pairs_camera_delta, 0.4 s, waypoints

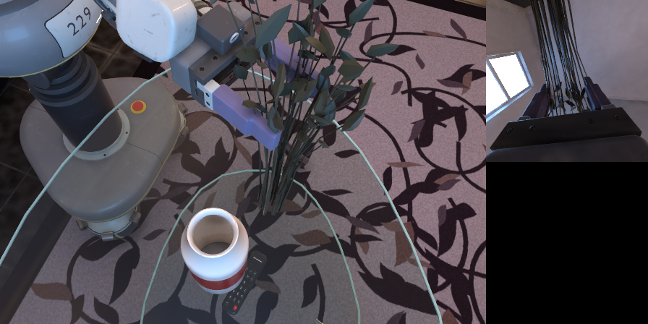R 48 -51 395, 74 62 -25, 67 -66 34, 64. Camera 1327, 1 -44 -90

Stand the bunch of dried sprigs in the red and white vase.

position x=-89 y=+30 z=-22 rotation rx=-0.4 ry=+3.9 rz=+7.3 grip=-10
